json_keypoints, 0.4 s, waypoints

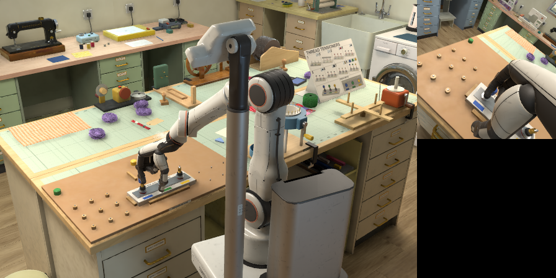R 483 210 107, -6 11 -99, 88 47 0, 43, tips 22 20 177, 22 107 178, 9 62 105, -14 57 94, -31 55 85. Base. Camera -973 645 1042, 81 -37 -45, -41 -91 0
{"arm": {"points": [490.2, 197.4, 225.7, 455.2, 195.4, 106.6, 510.8, 225.2, 106.5], "thumb": [21.6, 19.9, 176.6], "index": [22.2, 107.0, 177.7], "middle": [8.8, 61.6, 105.3], "ring": [-14.0, 57.3, 93.7], "little": [-30.6, 55.1, 84.9]}, "base": [0.0, 0.0, 0.000]}

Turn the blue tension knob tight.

{"arm": {"points": [516.6, 207.7, 225.9, 479.7, 204.9, 106.8, 538.9, 236.8, 106.7], "thumb": [21.2, 19.9, 176.6], "index": [21.4, 115.7, 178.5], "middle": [8.8, 61.6, 105.4], "ring": [-14.0, 57.4, 93.9], "little": [-30.3, 55.1, 84.9]}}
